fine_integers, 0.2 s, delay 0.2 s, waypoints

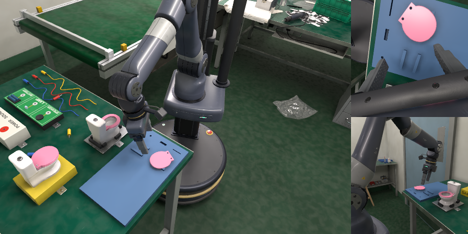R 497 -92 892, -7 22 -97, 99 11 -5, 84. Base. Camera 1012 57 1513, -71 -8 -69, -17 98 6
49688,-9194,89154,-19615,-21861,-1668,8437,0,0,0

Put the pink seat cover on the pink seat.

51942,-4731,86654,-12902,-24892,-2219,8437,3,-20,6
